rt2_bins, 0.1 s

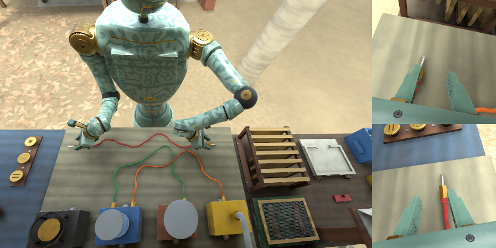R 389 -330 871, 7 -69 -72, -100 -10 0, 40. L 404 304 873, 6 71 -70, 100 -7 1, 40. Base. Camera 764 70 1690, -50 13 -86, 7 99 11

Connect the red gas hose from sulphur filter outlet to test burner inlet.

0 124 124 128 129 128 123 161 125 130 127 128 128 133 161 128 128 128
